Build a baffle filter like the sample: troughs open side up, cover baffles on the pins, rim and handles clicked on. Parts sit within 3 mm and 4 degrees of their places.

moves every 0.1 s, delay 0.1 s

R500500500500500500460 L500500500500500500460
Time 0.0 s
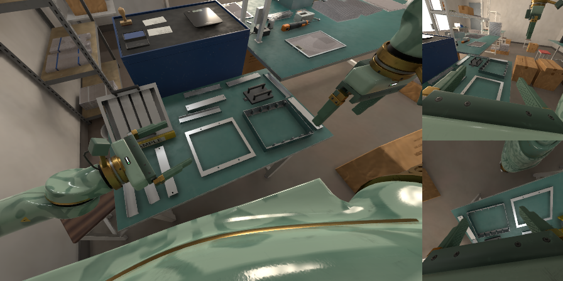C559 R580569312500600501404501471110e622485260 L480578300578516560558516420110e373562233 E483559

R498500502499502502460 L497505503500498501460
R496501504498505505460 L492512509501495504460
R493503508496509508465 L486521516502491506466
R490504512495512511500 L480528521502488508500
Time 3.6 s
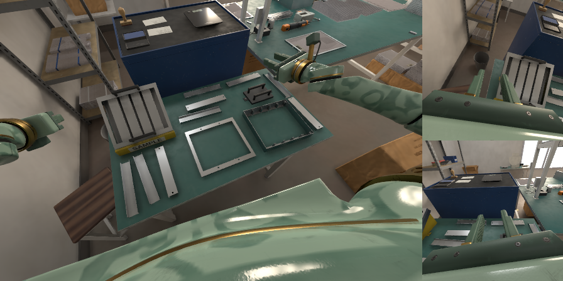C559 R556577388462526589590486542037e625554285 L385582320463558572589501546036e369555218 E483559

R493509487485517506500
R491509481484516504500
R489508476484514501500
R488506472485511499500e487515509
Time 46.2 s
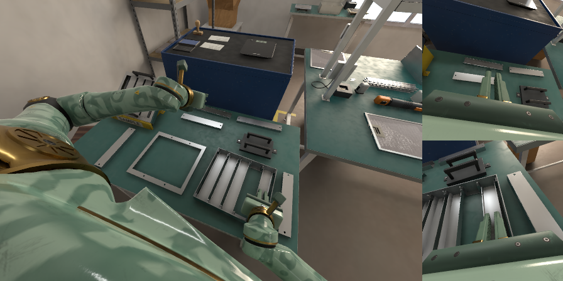C552 R549633298535559573590500457009e582602208 L488587373532557575592500461009e399556318 E535552

R507461498e504498502 L447520500500494500500
R515457496500501500500e507497500 L446520500499494500500
R528463492500503500500e513494493 L447520500499494500500
R540471489500505500500e520491487 L446520501500493500500
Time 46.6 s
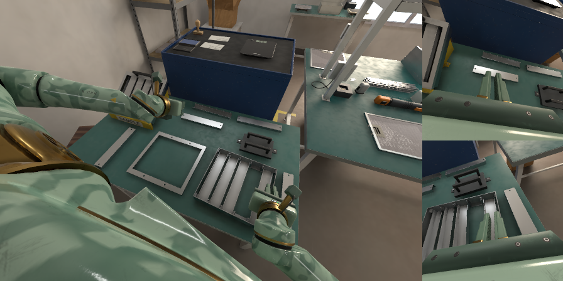C552 R553618297535560572590500456009e584602208 L468594373527557577594500467009e391535315 E535552

R546477488500506499500e524488483 L446520501500493500500
R547480488500506499500e526486482 L446521501499493501500
R548480488501506500500 L445521501500493501500
R548480488501506500500 L448519501500494500500
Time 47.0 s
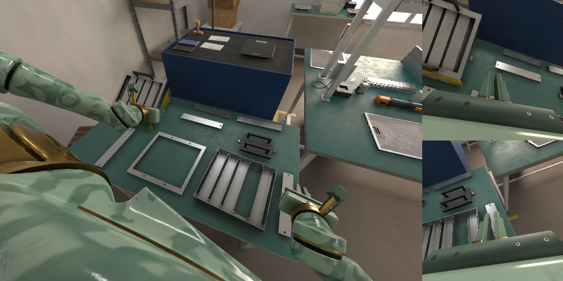C552 R575608291542559569585500448009e597595200 L443604373519558580597500477009e390516312 E535552

R548480488500505500500 L459515501500495500500
R548481487500505500500 L472510501500496500500
R548481487500506499500 L484506501
R548480488500506499500 L492503500
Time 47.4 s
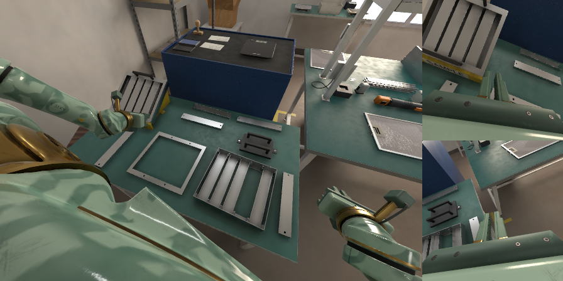C552 R593601286546559566582500443009e605587193 L430609374515557580598499482009e390515311 E535552

R548480488500506500500 L496501500500499501500
R548481487501506500500
R547481487501505499500
R547480487500505499500
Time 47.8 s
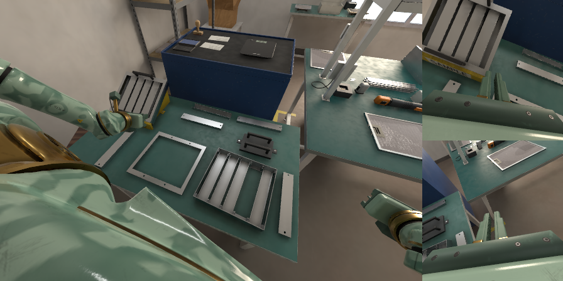C552 R616592280552558562576500435009e616572181 L429609374514557581598500483009e390515311 E535552

R546480487500505499500
R544481488501506500500
R534486491
R523490494500503500500
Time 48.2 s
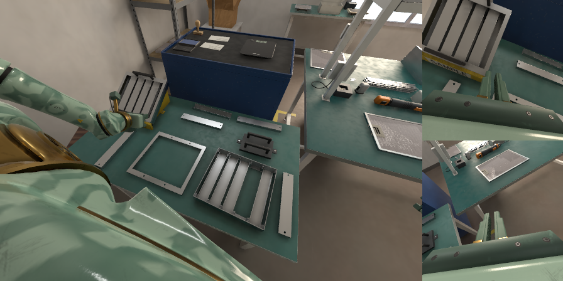C552 R633584276557558559572501430009e619560173 L429609374514557581598500483009e390515311 E535552

R512495497
hold
R500500499
hold
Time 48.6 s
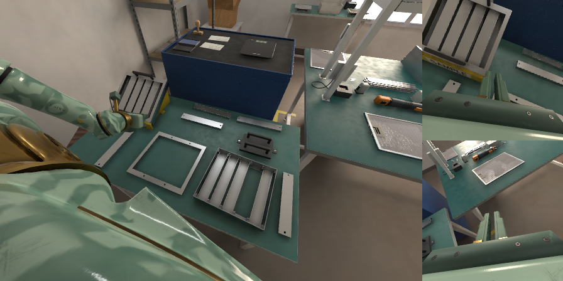C552 R636583275558558558571500429009e620559172 L429609374514558581598500483009e390515311 E535552

hold
B498502497
B495504491
B491508483
